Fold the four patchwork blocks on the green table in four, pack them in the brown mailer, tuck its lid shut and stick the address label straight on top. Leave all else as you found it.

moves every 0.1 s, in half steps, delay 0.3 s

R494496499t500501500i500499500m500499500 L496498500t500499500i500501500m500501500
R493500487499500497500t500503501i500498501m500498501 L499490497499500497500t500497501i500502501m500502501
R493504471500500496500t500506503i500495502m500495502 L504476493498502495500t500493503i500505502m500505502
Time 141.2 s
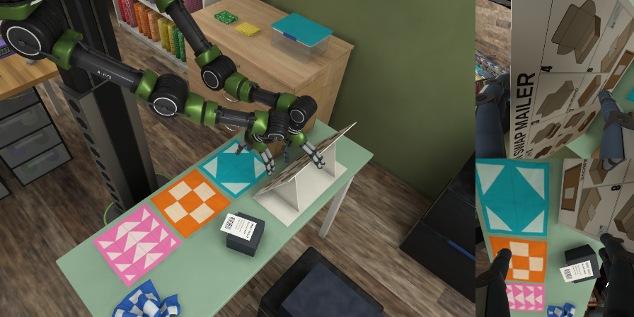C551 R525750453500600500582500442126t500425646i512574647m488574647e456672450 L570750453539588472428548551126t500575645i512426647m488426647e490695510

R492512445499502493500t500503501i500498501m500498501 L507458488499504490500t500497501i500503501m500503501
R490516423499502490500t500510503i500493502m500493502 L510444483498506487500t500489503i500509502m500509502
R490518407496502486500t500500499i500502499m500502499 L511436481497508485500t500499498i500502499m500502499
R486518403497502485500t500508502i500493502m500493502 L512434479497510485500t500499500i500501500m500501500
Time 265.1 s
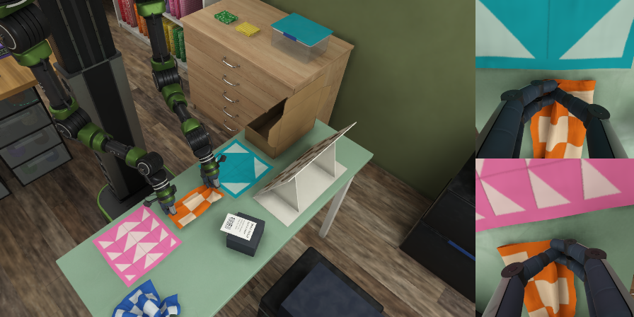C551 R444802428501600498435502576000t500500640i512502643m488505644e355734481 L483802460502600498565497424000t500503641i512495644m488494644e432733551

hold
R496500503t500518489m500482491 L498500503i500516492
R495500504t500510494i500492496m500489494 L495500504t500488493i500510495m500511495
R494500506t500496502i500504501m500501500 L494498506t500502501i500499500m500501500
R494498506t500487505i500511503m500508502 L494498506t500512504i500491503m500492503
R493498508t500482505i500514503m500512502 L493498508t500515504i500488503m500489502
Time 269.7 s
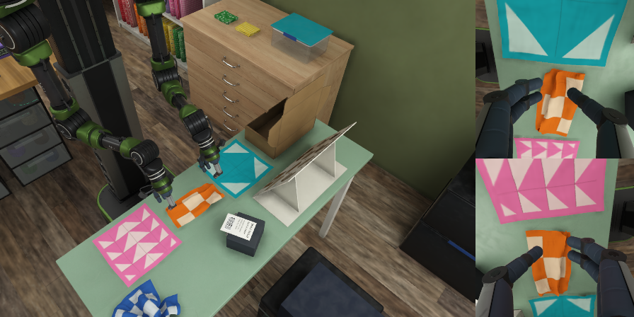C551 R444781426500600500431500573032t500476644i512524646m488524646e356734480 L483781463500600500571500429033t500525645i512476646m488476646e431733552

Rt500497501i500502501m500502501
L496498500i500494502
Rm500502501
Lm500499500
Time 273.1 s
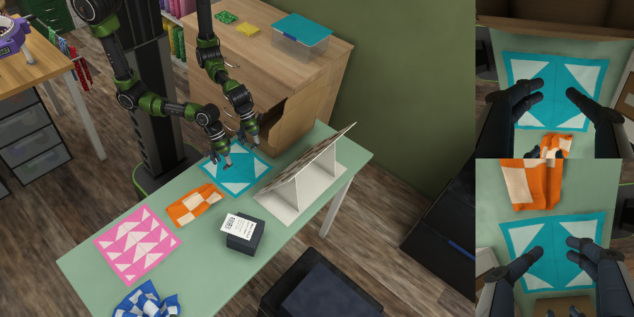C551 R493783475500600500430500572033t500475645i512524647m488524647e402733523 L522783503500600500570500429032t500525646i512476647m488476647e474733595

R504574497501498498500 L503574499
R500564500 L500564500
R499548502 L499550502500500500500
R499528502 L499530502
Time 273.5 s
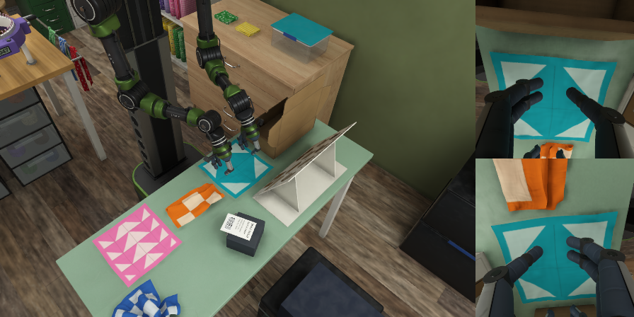C551 R495792474500600500430500572034t500474645i512525647m488525647e404733522 L523792502500600500570500429034t500526646i512475647m488475647e475733594

R499514502
hold
hold
hold
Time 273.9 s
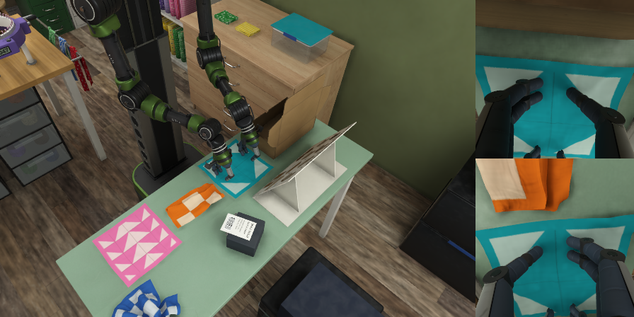C551 R495801474500600500430500571035t500474645i512525647m488525647e404733522 L523801502500600500570500429034t500526646i512475647m488475647e475733593

hold
R499500502 L497500501
R499502502 L497502501
R499506502
R500506500 L499502502
R500508500
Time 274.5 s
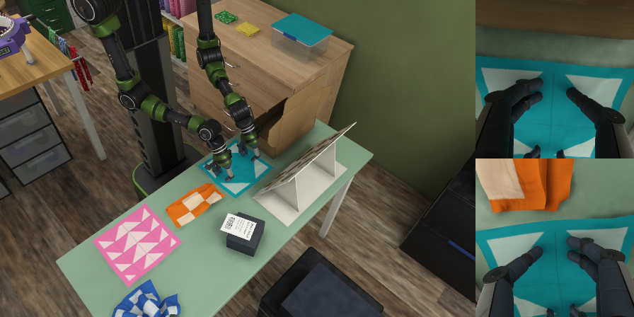C551 R495802474500600500430500571035t500474645i512525647m488525647e404733522 L523801502500600500570500429034t500526646i512475647m488475647e475733593

R497508501 L499502502
R497506501
L500502500
R497504501 L500502500
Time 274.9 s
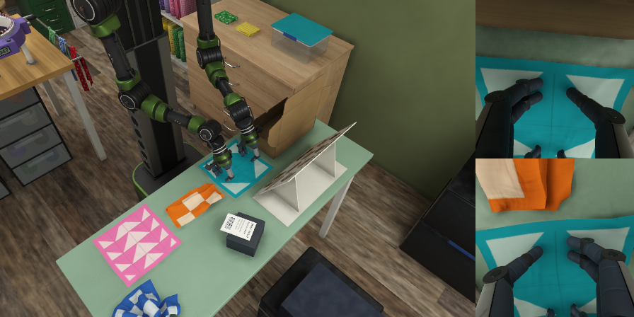C551 R495802474500600500430500571035t500474645i512526646m488525646e405733522 L523802502500600500570500429034t500526646i512475647m488475647e475733593

L500504500t500499500i500501500m500501500
Rt500505499i500496499m500496499 Li500502500m500502500
Rt500512497i500491498m500491498
R497506501t500516495i500487497m500487497 L499502502i500502500
Rt500510497i500491498m500491498 Lt500499500i500501500
Rt500493503i500504502m500504502 Lt500494498i500504499m500504499
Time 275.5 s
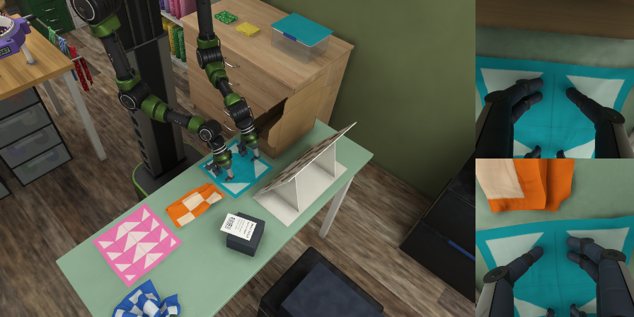C551 R495802474500600501430500571031t500476645i512524646m488524646e405733522 L523802502500600500570500429033t500525646i512475647m488475647e476733593

Ri500509503m500509503 Lt500489497i500508498m500508498
R497504501i500510504m500510504 L499504502t500487496i500509498m500509498
R496506503t500494502i500509503m500509503 Lt500492498
R496506503t500494502 Lt500498500i500503500m500503500
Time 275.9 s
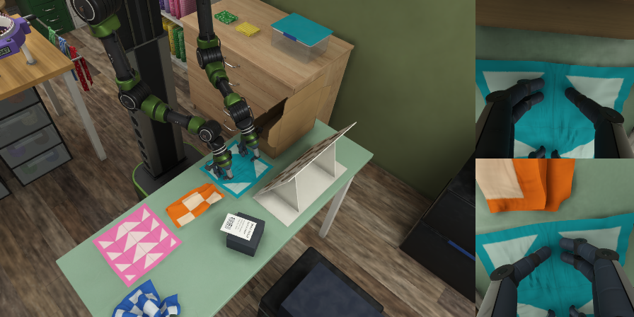C551 R495803474501600500430500571015t500484643i512516644m488516645e405733522 L523802502500600500570500429027t500522645i512478646m488478646e476733593

Ri500508503m500508503 Lt500501501i500501500
R496506503t500493501i500509502m500508502 L499502502t500502502i500500501m500499501
Rt500493501i500509502m500508502 L499504502t500502501i500499501
R496506503i500508502m500508502 Lt500502501
Rt500498500i500504501m500503501
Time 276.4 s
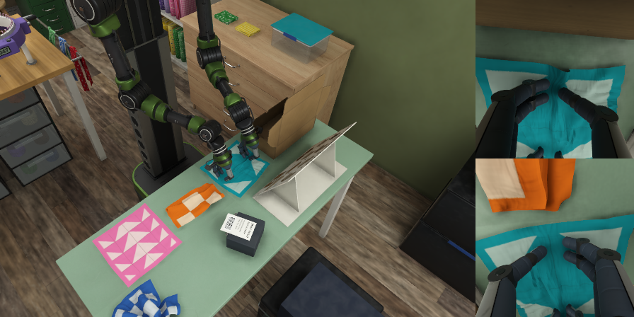C551 R495802474501600500430500571023t500480645i512520646m488520646e405733522 L523803502500600500570500429012t500514643i512484645m488485645e476733593

Rt500507498i500496499m500495499 Lt500503501i500498501m500498501
Rt500516495i500488497m500488497 L499504502t500505501i500497501m500496501
Rt500523491i500482494m500482494 L499502502t500506501i500496501m500495501
Rt500499501i500499500m500499500 Lt500506501i500495501
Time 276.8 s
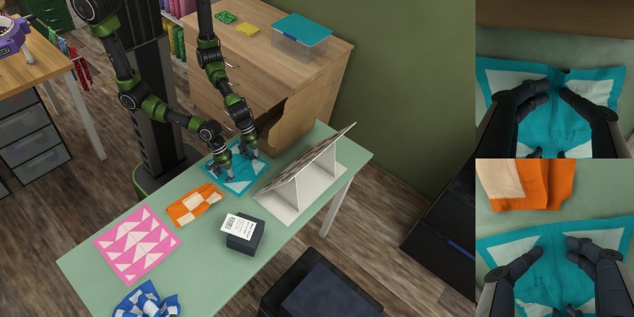C551 R495802474501600500430500571032t500474646i512523647m488523647e405733522 L523802502500600500570500429013t500515644i512484645m488485645e476733593

Rt500490505i500507503m500508503 Lt500506502i500495502m500495502
R499500502t500487506 L496504503i500495502
R496504503t500491503i500509503m500510503 Lm500496501
Rt500494502i500506502m500506502 Lt500502501i500498501m500498501
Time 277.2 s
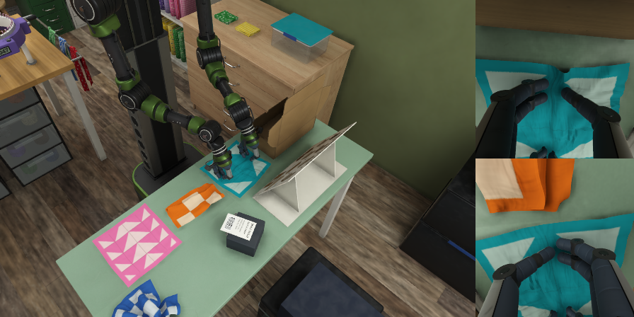C551 R495803474500600501430500571002t500492640i512510643m488510643e405733522 L523802502500600500570500429019t500519644i512482646m488482646e476733593

L499504502t500496499i500503499m500503499
Rt500495502i500506502m500505502 Lt500491497i500507498m500508498
Rt500494502 Lt500488496i500509497m500510497
R496506503t500496502i500504502m500503502 Lt500488495i500509497m500509497
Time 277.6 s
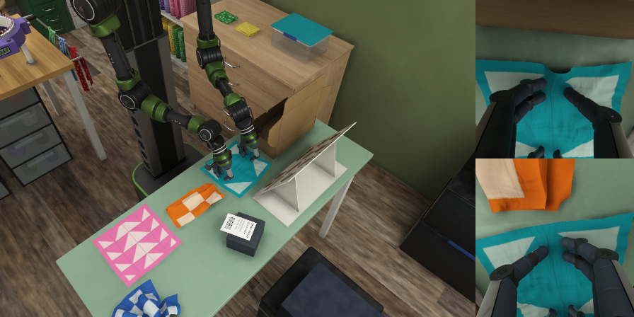C551 R495802474501600500430501571018t500482645i512517646m488518646e405733522 L523802502500600500570500429024t500521646i512480647m488480647e475733593

R496506503t500503499i500498500m500497500 L499502502t500490496i500509497m500509497
R496506503t500511496i500492498m500492498 Lt500495499i500505499m500505499
R496504503t500515494i500489496m500489496 L499502502t500501502i500501501m500500501
Rt500510496i500492497m500492497 Lt500504503i500499502m500498502
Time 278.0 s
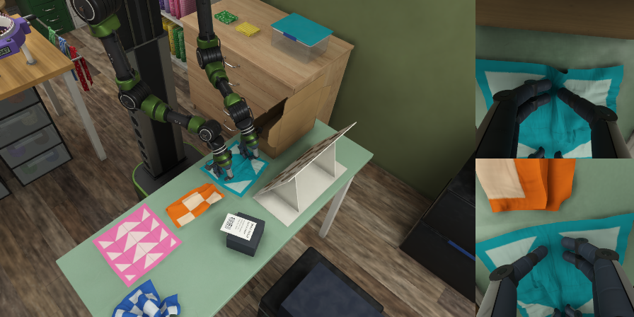C551 R495802474501600500430500571021t500481645i512518646m488518646e405733522 L523803502500600500570500429005t500510642i512488644m488489644e475733593

R497502501t500503499i500497499m500497499 L499504502i500498502
R499502502t500498502i500501501m500501501 Lt500503502m500498502
Rt500496503i500502502m500503502 Lt500503502i500497502m500497502
R499504502t500496503i500503502m500503502 L499504502
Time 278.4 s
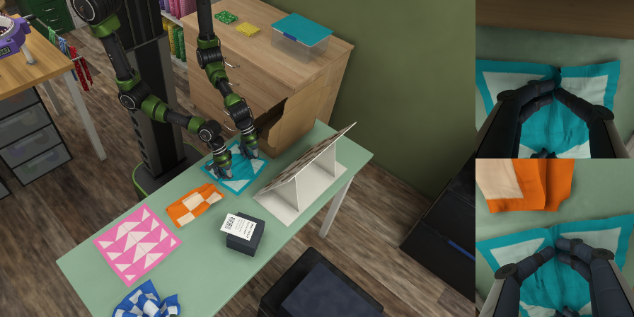C551 R495803474500600501430500571000t500493641i512509643m488509644e405733522 L523803502500600500570500429000t500508642i512491644m488491644e475733593

Rt500497502
Rt500497502
Ri500503502m500503502 Lt500503501
L499504502
Rt500496502 Li500497501m500497501
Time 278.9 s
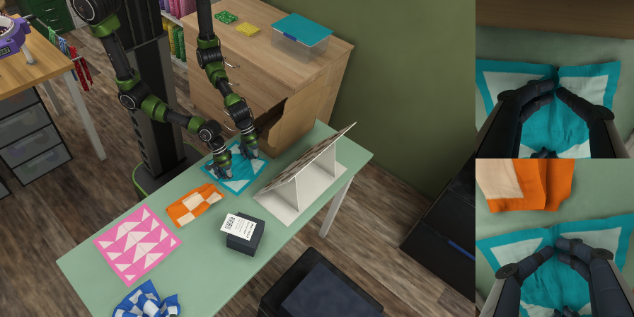C551 R495803474501600500430500571003t500491643i512510644m488510645e405733522 L523803502500600500570500429003t500511644i512490645m488491645e476733593

R497506501
Rt500496502 Lt500503501i500496501m500496501
R497504501t500497501 Li500497501m500497501
Rt500502499i500499500m500499500 Lt500498499i500501500m500502500
Rt500506498i500496499m500496499 Lt500491497i500507498m500507498
Rt500510496i500494498m500493498 L496504503t500485493i500511496m500511496
Rt500511495i500492497m500492497 Lt500484492i500512495m500512495
R499504502t500513493i500489496m500490496 Lt500484492i500513495m500512495
R499504502t500514492i500487495m500490495 L499502502t500483490i500515493m500514493
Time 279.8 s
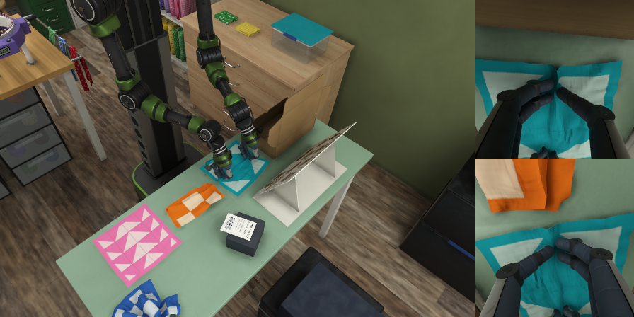C551 R495803474501600500430500571001t500491643i512509645m488510645e405733522 L523803502500600500570500429001t500510643i512491645m488492645e476733593

Rt500520488i500482492m500486493 Lt500480488i500518492m500517492
R497504501t500521487i500481491m500486493 Lt500479487i500518491m500518491
hold
Li500518491
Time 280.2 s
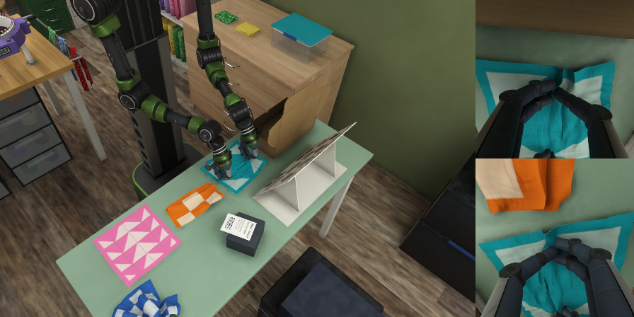C551 R495803474500600500430500571000t500496642i512508644m488503643e405733522 L523803502500600500570500429000t500506642i512493644m488494644e475733593

Ri500480491
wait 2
R497496501498500499500t500516491i500484494m500492496 L499494502499500497500t500483490i500515493m500514493
R497486501495500497500t500513493i500487495m500494497 L499486502496500495500t500486493i500512495m500511495
R497474501494500494500t500511494i500488496m500496498 L499472502494500494500t500489495i500510496m500509496
R497462501490500492500t500510495i500490496m500497498 L499460502490500492500t500490496i500509497m500508497
R497454501490500490500t500509496i500491497m500497499 L499454502491500491500t500491496i500508497m500507497
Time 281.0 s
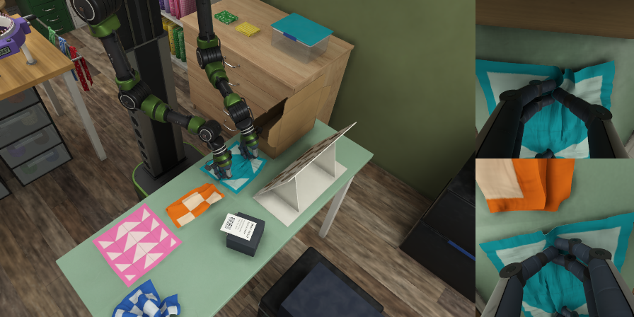C551 R495803474501600500430500571000t500496642i512508644m488501642e405733522 L523803502500600500570500429000t500506642i512493644m488494644e475733593

R497452501490500490500t500508497m500497499 L502452501490500490500t500492496
R498452499490500490500t500507497i500492497m500498499 L503452499490500490500t500492497i500507497m500507497
R499452497489500491500i500492497 L503454499490500490500t500493497
R499454497488500489500 L502454497487500486500
